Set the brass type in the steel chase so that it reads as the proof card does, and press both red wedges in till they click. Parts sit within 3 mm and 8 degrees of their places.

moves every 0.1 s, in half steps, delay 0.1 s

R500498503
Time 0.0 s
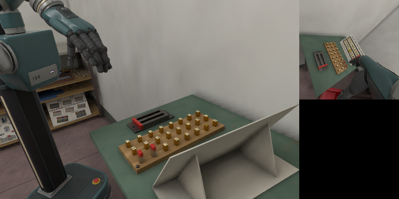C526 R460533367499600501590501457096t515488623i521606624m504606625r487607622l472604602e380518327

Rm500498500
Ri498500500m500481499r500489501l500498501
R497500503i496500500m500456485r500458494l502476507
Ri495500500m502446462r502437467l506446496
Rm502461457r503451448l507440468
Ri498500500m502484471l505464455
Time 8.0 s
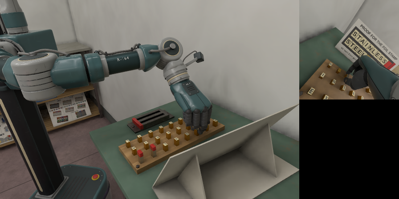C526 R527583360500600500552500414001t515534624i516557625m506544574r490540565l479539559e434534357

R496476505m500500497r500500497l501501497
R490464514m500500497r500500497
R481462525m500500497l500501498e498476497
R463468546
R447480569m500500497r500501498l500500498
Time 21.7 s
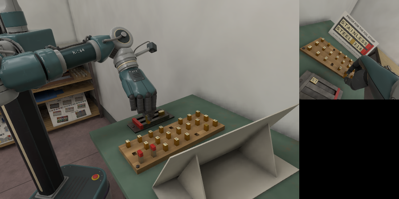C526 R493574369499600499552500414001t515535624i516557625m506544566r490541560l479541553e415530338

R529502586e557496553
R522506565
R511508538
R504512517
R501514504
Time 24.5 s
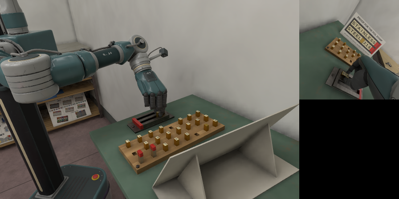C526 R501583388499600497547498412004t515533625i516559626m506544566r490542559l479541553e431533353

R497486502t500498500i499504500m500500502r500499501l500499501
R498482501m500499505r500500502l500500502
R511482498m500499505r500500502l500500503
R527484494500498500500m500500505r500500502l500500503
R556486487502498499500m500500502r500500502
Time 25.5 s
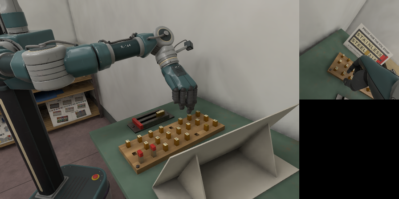C526 R525578381499600499550500413007t515531625i515563626m506543574r490542564l478540558e438530362

R565504483r500499501
R537510490501498497500r500499501l501499501
R517518496
R504524499
R499520503
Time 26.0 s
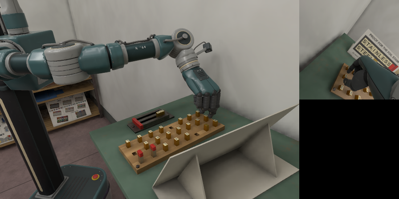C526 R538580377499600501552501414007t515531625i515563626m506543574r490541565l479539560e444532375

R497508502
R497502502
hold
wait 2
Rt500505500i501494500
hold
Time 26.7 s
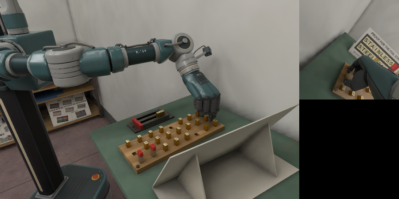C526 R538583377500600500552500414007t515531625i515563626m506543574r490541566l479539560e444534374

Rt500505500i501493500
Rt499505500i500495500
Rt500504498i501495498l500500499
Rt500506498i501493497m500500497r500500497l500500498
R497494502l501500497
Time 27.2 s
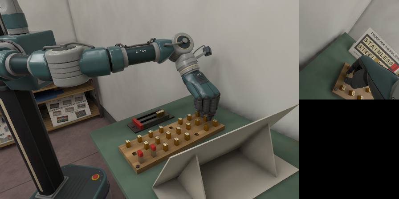C526 R538583377500600500552500414000t515535625i516557626m506543574r490541566l479539560e444534374

R497482502t501509498i501492498m500500497r500500497
R491470504m500500497r500500497l501500497
R478460507
R453462512m500500497r499501498l500501498
R421474519e461484430
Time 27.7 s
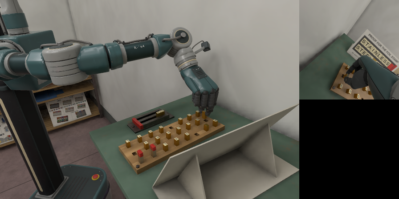C526 R536578378500600500552500414000t515536625i516557626m506543569r491540561l479539555e443531372

R399488522e457490425
R393494523500500500500e457498432
R394498525m500501499r500501499l500501499e459506443
R395500527e458504448
R412504523e468502463
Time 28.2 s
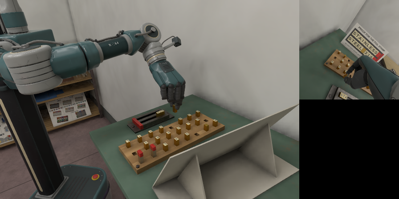C526 R512574383501600500552499414000t515536625i516557626m506544567r490541560l479540554e431529354

R441508516
R468514509
R488518503
R497514502
R499508503
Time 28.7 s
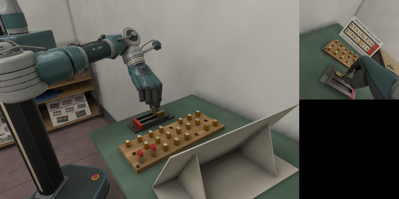C526 R498577386501600500552500414000t515536625i516557626m506544566r490542559l478541553e426531348

hold
hold
hold
R498504504499504498500
R499510506496510498500
R502514506
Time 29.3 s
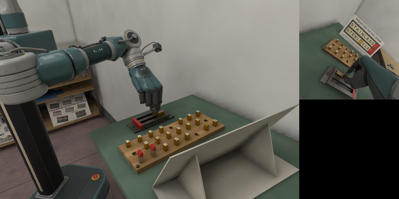C526 R498578386500600500552500414000t515536625i516557626m506544566r490542559l478541553e427531348

R502512503
R502512503
R502510503
R503506505
R501502504
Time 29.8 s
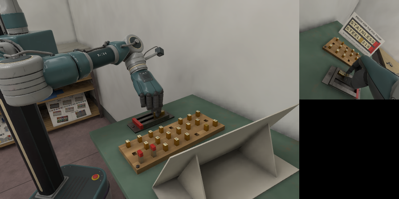C526 R499582387501600499548498412000t515536625i516557626m506544566r490542559l478541553e428533350

hold
R499500503
hold
Rt502507498
hold
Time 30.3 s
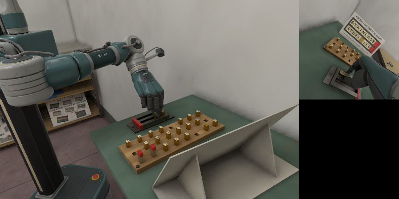C526 R499582387501600498548498412000t515536625i516557626m506544566r490542559l478541553e428534350

Rt502506499i501494498
Rt500502499i500498499
R499500503t500499500i500501500
Ri500501500
R499500503t500498500i500502500
R499498503t500498500i500502500
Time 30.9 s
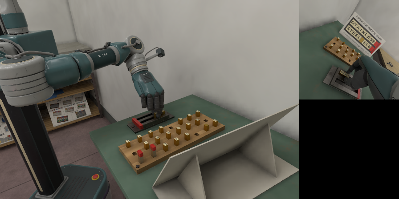C526 R499583387501600498548498412003t515534625i516559626m506544566r490542559l478541553e429534350

R498494501t500495500i499506500m500500501r500500501l500500501
R497488502m500499503r500500502
R498482501t500498499i499503499m500499504l500500502
R508480497i500500499m500499504r500500502
R523482492m500499503r500500502l500500502
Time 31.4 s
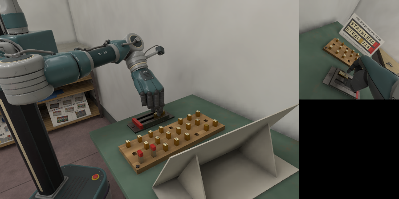C526 R500580387501600498548498412009t515530624i515564626m506543570r490542561l478541555e429533350

R547488481500498500500m500500502r500500502
R568490469500496500500m500500502r500500502l500500502e515488519
R576494463r500500502
R579494464500496500500m500501502
R578498465502496499500r500499501
